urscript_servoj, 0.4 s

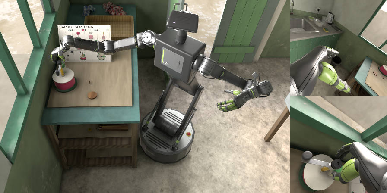R joints 45 53 7 63 12 -88 32, 470 -702 245, 1 0 -100, 39 -92 0, 45, tips 14 17 124, 24 77 125, 7 77 125, -10 40 66, -21 39 59. L joints -46 57 97 111 132 -90 37, 233 414 456, 12 -86 -50, -99 -14 1, 96, tips 15 12 123, 21 -106 124, 4 -106 125, -13 -107 122, -28 -104 102. Torso joints 454. Base. Camera 1261 615 1575, -53 -37 -77, -60 80 3
servoj([0.7844, 0.9228, 0.1173, 1.0958, 0.2091, -1.5352, 0.5671]) # right
rq_move(135) # right
set_thumb([0.014, 0.017, 0.124]) # right
set_index([0.024, 0.077, 0.125]) # right
set_middle([0.007, 0.077, 0.125]) # right
set_ring([-0.010, 0.040, 0.066]) # right
set_little([-0.021, 0.039, 0.059]) # right
servoj([-0.8039, 0.9904, 1.6851, 1.9436, 2.2972, -1.5657, 0.6430]) # left
rq_move(0) # left
set_thumb([0.015, 0.012, 0.123]) # left
set_index([0.021, -0.106, 0.124]) # left
set_middle([0.004, -0.106, 0.125]) # left
set_ring([-0.013, -0.107, 0.122]) # left
set_little([-0.028, -0.104, 0.102]) # left
set_torso([0.454])
set_base([0.000, 0.000, 0.0000])

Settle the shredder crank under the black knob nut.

servoj([0.8131, 0.8869, 0.1473, 1.0774, 0.2856, -1.4693, 0.5091]) # right
set_thumb([0.015, 0.017, 0.124]) # right
set_base([0.000, 0.000, -0.0001])
